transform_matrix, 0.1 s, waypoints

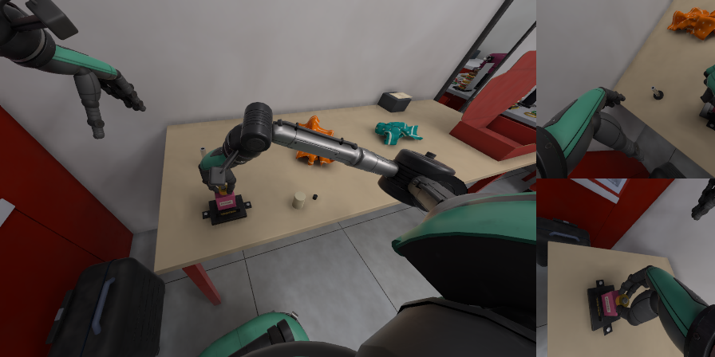R 450 -84 103, 1 -9 -100, 75 66 -5, 17, tips 15 28 124, 24 60 125, 6 61 125, -10 42 56, -22 42 51. L 585 76 257, 0 0 -100, -82 57 0, 96, tips 15 12 123, 21 -106 124, 4 -106 125, -13 -107 122, -28 -104 102. Camera 138 -38 459, 60 -34 -72, -44 -90 6
right matrix: -0.658 0.753 0.008 0.450 0.750 0.656 -0.086 -0.084 -0.070 -0.051 -0.996 0.103; gripper: 0.017; thumb: 0.015 0.028 0.124; index: 0.024 0.060 0.125; middle: 0.006 0.061 0.125; ring: -0.010 0.042 0.056; little: -0.022 0.042 0.051
left matrix: -0.572 -0.820 0.002 0.585 -0.820 0.572 0.005 0.076 -0.005 0.001 -1.000 0.257; gripper: 0.096; thumb: 0.015 0.012 0.123; index: 0.021 -0.106 0.124; middle: 0.004 -0.106 0.125; ring: -0.013 -0.107 0.122; little: -0.028 -0.104 0.102

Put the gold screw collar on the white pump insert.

right matrix: -0.187 0.982 -0.037 0.453 0.980 0.183 -0.078 -0.084 -0.070 -0.051 -0.996 0.101; gripper: 0.003; thumb: 0.016 0.047 0.118; index: 0.023 0.054 0.123; middle: 0.006 0.051 0.121; ring: -0.010 0.043 0.056; little: -0.021 0.041 0.051
left matrix: -0.572 -0.820 0.002 0.585 -0.820 0.572 0.005 0.075 -0.005 0.001 -1.000 0.257
